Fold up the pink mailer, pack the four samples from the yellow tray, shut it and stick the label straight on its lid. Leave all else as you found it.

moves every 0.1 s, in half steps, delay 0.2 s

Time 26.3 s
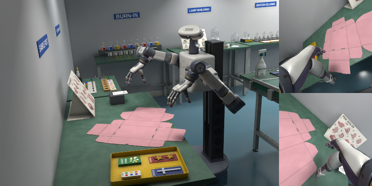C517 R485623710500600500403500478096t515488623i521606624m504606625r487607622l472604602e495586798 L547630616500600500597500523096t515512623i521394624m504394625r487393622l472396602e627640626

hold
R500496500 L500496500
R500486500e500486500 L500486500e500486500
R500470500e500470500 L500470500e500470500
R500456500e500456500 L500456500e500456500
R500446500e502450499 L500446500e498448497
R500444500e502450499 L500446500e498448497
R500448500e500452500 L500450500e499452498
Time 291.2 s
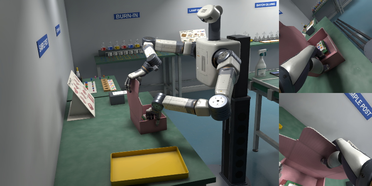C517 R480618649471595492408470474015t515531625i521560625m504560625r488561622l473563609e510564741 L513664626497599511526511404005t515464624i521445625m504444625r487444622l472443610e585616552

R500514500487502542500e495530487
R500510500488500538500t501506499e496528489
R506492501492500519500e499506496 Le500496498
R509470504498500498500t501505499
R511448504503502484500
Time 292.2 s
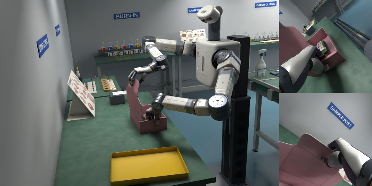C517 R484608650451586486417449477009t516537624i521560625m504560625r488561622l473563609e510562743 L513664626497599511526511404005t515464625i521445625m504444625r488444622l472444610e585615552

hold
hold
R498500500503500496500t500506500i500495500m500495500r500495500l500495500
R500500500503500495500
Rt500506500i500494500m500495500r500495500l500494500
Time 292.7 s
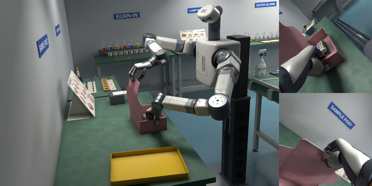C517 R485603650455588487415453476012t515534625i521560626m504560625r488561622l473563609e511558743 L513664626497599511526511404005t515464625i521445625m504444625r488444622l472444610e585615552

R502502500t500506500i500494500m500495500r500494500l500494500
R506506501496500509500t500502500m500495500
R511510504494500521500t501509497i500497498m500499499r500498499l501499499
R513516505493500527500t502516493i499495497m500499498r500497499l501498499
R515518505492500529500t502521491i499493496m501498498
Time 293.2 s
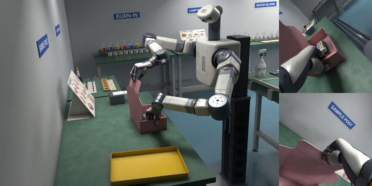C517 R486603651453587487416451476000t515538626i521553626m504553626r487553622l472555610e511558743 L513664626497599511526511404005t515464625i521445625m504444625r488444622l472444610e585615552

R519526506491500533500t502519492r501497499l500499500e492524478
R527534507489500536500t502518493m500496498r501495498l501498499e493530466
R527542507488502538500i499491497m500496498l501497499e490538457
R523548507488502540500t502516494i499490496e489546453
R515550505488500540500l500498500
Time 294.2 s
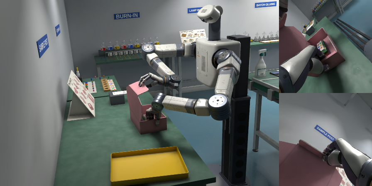C517 R495614653412541475460409488000t515541624i521554625m504555625r487554622l473554609e508576730 L513664626497599511526511404005t515464624i521445626m504444625r488444622l472444610e585615552

R496510499496500509500e511560527
R496480499504500480500e506522542
R490454498509500463500e502496549
R486450497510500461500
R488464498507498473500
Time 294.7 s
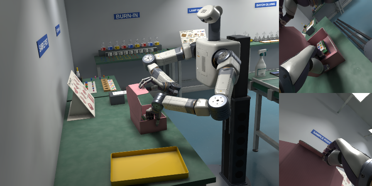C517 R494616653409532475469405491000t515541624i521554625m504555625r487554622l473554609e510596736 L513664626497599511526511404005t515464625i521445626m504444625r488444622l472444610e585615552

hold
Ri500492497m500497499r501494497l500499499
Li500510496m501503498r500504498l502503499
hold
Rt500509497i499496498m500498499r501497499 Lt501489497i500505498m500502499r500502499l501502499
Rt499500500i499500500m501500500r500500501l500500501 Lt499500500i499500500m499500500r501500500l499500500
Rt500498500i500502500m500502500r500502500l500502500 Lt500502500i499498500m499498500r500498500l499498500
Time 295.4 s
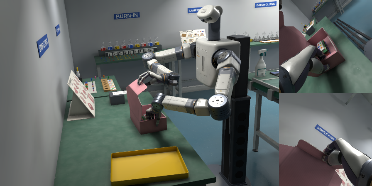C517 R493610653415547475455412487000t515541624i521554625m504554625r487554622l472554609e510593742 L513664626497599511526511404005t515464625i522445625m504444625r487444621l473444609e585615552

Rt500496500i500504500m500504500r500505500l501503500 Lt500504500i499496500m500496500r500495500l500497500
Rt500489500i500510500m500510500r499512499l500508500 Lt500509499i500489499m500489500r500488500l500488500
Rt500486500i500514500m500513500r501510499l500511500 Lt500510499i500487499m500490500l500488500
Rt500490500i500509500m500509500r501509499l499510500 Lt500506500i500491500
Rl500510500 Li500497500l501496500
Rl500505500
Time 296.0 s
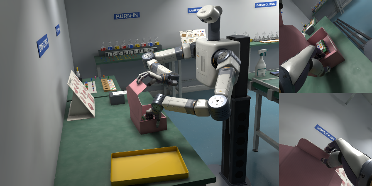C517 R493611653415547476455412487024t515528625i521567625m504567625r487565622l473565609e510593742 L513665626497599511527511404027t515475624i521432625m503433625r488432622l472431610e585615552

Rl500502500 Li500501500
R512492502502500492500 L500498500t500499500
R533476507506500481500 L500494500
R551458512508500471500 L500492500
R556446513509500465500e496476487
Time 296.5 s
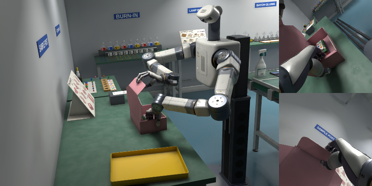C517 R493610653416548476454412487028t515525625i521568625m504568625r488569621l473571609e510593742 L513665626497599511527511404029t515475625i521431625m503432625r488431622l473429610e585615552

R536454534507498465500e499476526 L502474498
R501468566501492464500e516480595 L502434498498498500500
R470484598495488464500e540486665 L502402490500492498500
R461490613491488464500e563482692 L502400482504480493500
R461492613491486465500e588474689 L503420466507470487500
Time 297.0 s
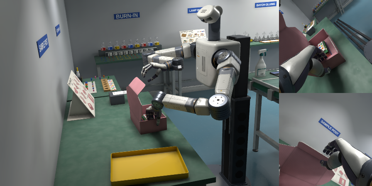C517 R503601659432570478432429481028t515525625i521568625m504569625r488569621l473571609e510588748 L513659626497599511527511404028t515475625i521432625m503432625r488431622l473429610e585613551

R463492605493486466500 L502442458507464485500
R459496594491488465500 L503460454509464485500
R454504585487490463500 L503468456509464487500
R449518573485492464500 L501474455509464487500
R445526562483494464500 L501474455507462487500
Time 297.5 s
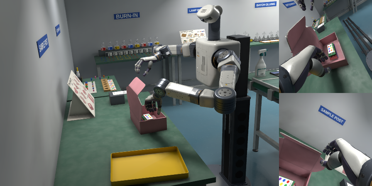C517 R494600684458584466417450477028t515525625i521568625m504569625r488569621l473571609e531583790 L514641619503599515550512414028t515475625i521432625m503432625r488431622l473429610e590604545

R443532550482494466500 L500474457509462485500
R440538545480496465500 L500474457509462485500
R440540543480496465500 L498476459511464488500
R440542543480498465500 L494474460513464488500
R441542539480498467500 L491476465512464490500
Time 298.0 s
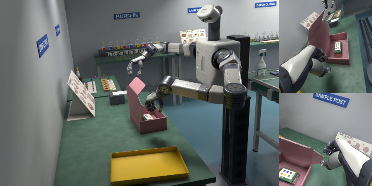C517 R482606699486587452406473477028t515525625i521568625m504569625r488569621l473571609e546582803 L514634608508597524575510435028t515475625i521432625m503432625r488431622l473429610e599598541

R442550533480498467500 L488476467514464491500
R453562511483498472500 L486476469514464491500
R474578478490498480500e470520478 L482478470516464491500
R491570462496498489500 L479478473516464493500
R499538473 L478480475518464493500
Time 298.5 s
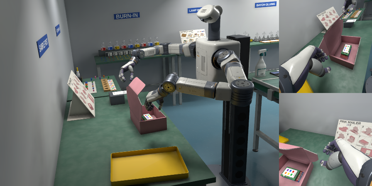C517 R469619706512578438403497478028t515525625i521568625m504569625r488569621l472571609e543586801 L512628600506592538593508464028t515475625i521432625m503432625r488431622l473429610e606593539

L478478477517464495500
L480478480517464495500
L479478482517464495500
R500500500 L477482481518464493500
L473486484517464495500
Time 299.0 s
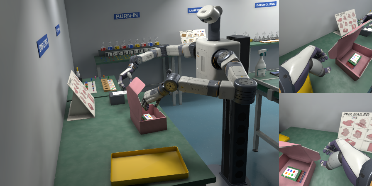C517 R468626702514577438403500477028t515525625i521568625m504569625r488569621l472571609e541587799 L507623595498586550599507492028t515475625i521432625m503432625r488431622l473429610e608592538

L472490488517464495500
L473508505517470497500
L472536529513476496500
L476548538507486497500
L487532526
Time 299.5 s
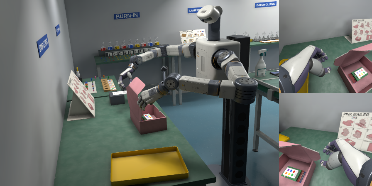C517 R468626702514577438403500477028t515525625i521568625m504569625r488569621l472571609e541587799 L500620592485579560598502522028t515475625i521432625m503432625r488431622l473429610e608592538

hold
hold
hold
hold
hold
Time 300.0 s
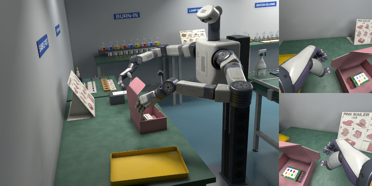C517 R468626702514577438403500477028t515525625i521568625m504569625r488569621l472571609e541587799 L497626597482577561596500528028t515475625i521432625m503432625r488431622l473429610e604596539

R506512473 L493512525500496500500e485504503
R511522445498502500500 L490522551500492500500
R514528431 L485528564
R509524443 L483526552
R507516465 L487516532
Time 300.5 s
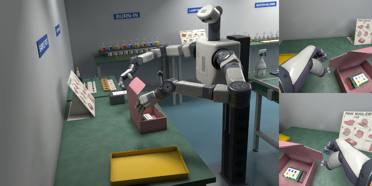C517 R469628697514577437403500478028t515525625i521568625m504569625r488569621l472571609e539588797 L496628602481577561595500530028t515475625i521432625m503432625r488431622l473429610e602597540

hold
hold
hold
L500500500
hold
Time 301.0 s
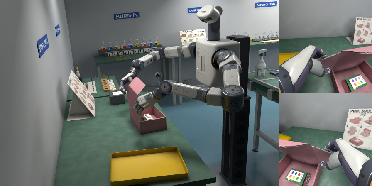C517 R471631689514576437402500478028t515525625i521568625m504569625r488569621l472571609e535590793 L493631609480577561595500531028t515475625i521432625m503432625r488431622l473429610e597601542

Rt500506500i500495500m500495500r500495500l500495500 Lt500494500i500504501m501504501r500505500l500505500
R500498500
Rt500506500i500495500m500495500r500495500l500495500 L500500502t500494500i500505500m500505500r500505500l500505499
R500500498t500505500i500495500m500495500r500495500l500495500 Lt500495500i500507500m500506500r500505500l500506500
Rt500505500i500495500m500495500r500495500l500495500 Lt500495500i500507500m500506500r500505500l500505500
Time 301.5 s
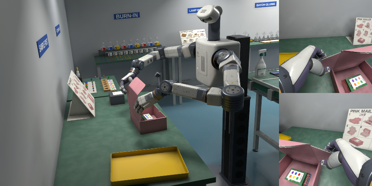C517 R471631689514576437402500478021t515529625i521565625m504565625r488565621l472568609e535590793 L493631609480577561595500531021t515470625i521434626m504435626r488435622l473432610e597601542

Rt500505500i500495500m500495500r500495500l500495500 Lt500495500i500507500m500505500r500505500l500505500
R500500500t500505500i500495500m500495500r500495500l500495500 Lt500495500i500507500m500506500r500505500l500506500
Rt500505500i500495500m500495500r500495500l500495500 Lt500495500i500507500m500506500r500505500l500506500
Rt500505500i500495500m500495500r500495500l500494500 Lt500495500i500506499m500506500r500505500l500505500
Ri500495500m500495500r500495500l500495500 Lt500498499m500501499r500509500l500508500
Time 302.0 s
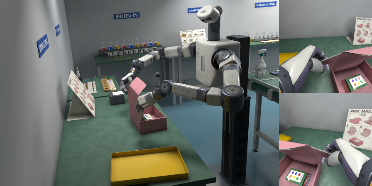C517 R471631689514576437402500478006t515537625i521557625m504558625r488558622l472560609e535590793 L493631609480577561595500531005t515463625i521444626m504443626r488442622l473441609e596601542

Rt500506498i500498499m500499499r500499500l500495500 Lt501492497i500506498m500501499
Rt501512496i500497498r500498499 Lt502486494i500508497m500502498r500503499
Rt502517494i500494497m500498498r500498499 Lt502483493m500503498r500503498
Rm500496498 Lt501483494i499509497
Ri499492497m500495498l500499500 Lr501503499
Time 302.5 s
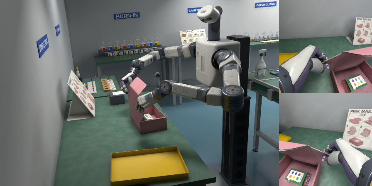C517 R471631689514576437402500478000t515540625i521554626m504555625r487555622l472552609e535590793 L493631609480577561595500531000t515462625i521448626m504447625r487449623l472450610e596601542

Rr501497499
Lt501485494
Rt501515494
R500500500500502500500 L502500500500498500500
R504500503502510500500 L504502501500488500500
R505502503502518500500 L507502504500480498500
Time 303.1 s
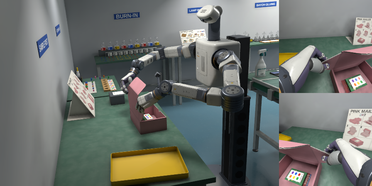C517 R471631689514576437402500478000t515541625i521554625m504554625r488554622l472551609e535590793 L493631609480577561595500531000t515461624i521448626m504447624r487449623l473451610e596601542

R507502504500524500500 L509502504500474498500
R510502502500528500500 L511504506500472500500
R514504501500532498500 L513506509500466500500
R518506502500538498500 L518506512500462500500t501485495i499508497m500502500r501505498
R524508501500542498500 L522508515500458498500
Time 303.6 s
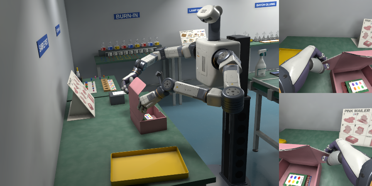C517 R472631689505577436400499492000t515540625i521553625m504555625r488555622l472551609e536592794 L494631609471577557589500545000t515461624i521448626m504447624r487448623l473451610e597604543

R527508499500542500500r500495498 L523510517500458498500
R531510496500542500500e487522481 L524512521500458498500
R536512495498542498500 L526514524500458498500i500506498r501506497
R540514494498540498500i500495498r501494497 L529516528500462498500
R543516490500534498500 L530518533500466498500e455546542
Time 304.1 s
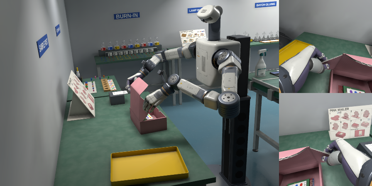C517 R478632689481576438404499528000t514540625i520553625m504555625r487556623l472551609e535598791 L500632612452577542567501574000t515462625i521449626m504447625r487447623l473451610e591613549

R541518488500530498500 L526518534500470498500e454542544
R536516485500526498500 L520518533500474498500e456540546
R523514488500516498500i499493498r500497499 L511514525500484498500e469528534
R512510492
Rt501514495i500491497 Lt501484494i499509496m501502498r500502499
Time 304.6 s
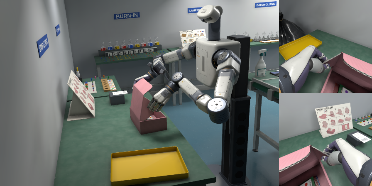C517 R485634688466576444414499551000t515541624i521554625m504555625r488554621l472551609e531604784 L506634617442576530547501588000t515462625i522448626m504447625r488449622l473451610e583621556

hold
hold
R511506488501504496500t500507498i499495498m500498499r500499500 L501506516500496498500t500492498i499505499m500501500r500501499
R520506480501510496500t499500500i499500500m500501500r500501500 L502506529500490498500t500501500i500501500m499500500r501500500
R524508472500512498500t500498500i499502500m500502500r500502500l500502500 L501508537500488500500t500503500i500499500m499498500r500498500l500498500
